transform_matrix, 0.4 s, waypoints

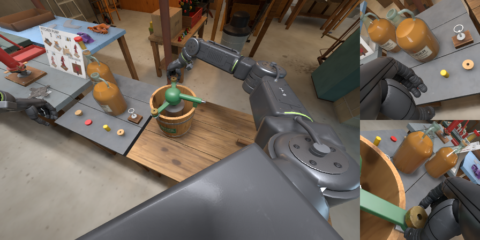R 629 -243 266, 1 2 -100, 64 77 2, 16, tips 13 19 104, 13 58 105, 6 38 53, -8 34 48, -18 34 44. L 561 299 313, -22 8 -97, -88 42 23, 23, tips 13 -21 105, 18 -56 106, 4 -57 106, -11 -57 103, -23 -59 92. Base. Camera 119 -31 691, 50 -25 -83, -44 -90 0
right matrix: -0.770 0.637 0.013 0.629 0.637 0.770 0.015 -0.243 0.000 0.020 -1.000 0.266; gripper: 0.016; thumb: 0.013 0.019 0.104; index: 0.013 0.058 0.105; middle: 0.006 0.038 0.053; ring: -0.008 0.034 0.048; little: -0.018 0.034 0.044
left matrix: -0.426 -0.878 -0.219 0.561 -0.904 0.420 0.076 0.299 0.025 0.231 -0.973 0.313; gripper: 0.023; thumb: 0.013 -0.021 0.105; index: 0.018 -0.056 0.106; middle: 0.004 -0.057 0.106; ring: -0.011 -0.057 0.103; little: -0.023 -0.059 0.092
base: 0.000 0.000 0.000

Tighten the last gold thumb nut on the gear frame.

right matrix: -0.768 0.640 0.001 0.628 0.640 0.768 0.006 -0.243 0.003 0.005 -1.000 0.268; gripper: 0.021; thumb: 0.012 0.015 0.104; index: 0.013 0.062 0.105; middle: 0.006 0.038 0.054; ring: -0.008 0.035 0.048
left matrix: -0.428 -0.878 -0.215 0.561 -0.903 0.423 0.071 0.299 0.028 0.225 -0.974 0.313; thumb: 0.013 -0.021 0.104; middle: 0.003 -0.057 0.106; ring: -0.011 -0.058 0.103; little: -0.024 -0.058 0.092
base: 0.000 0.000 -0.001
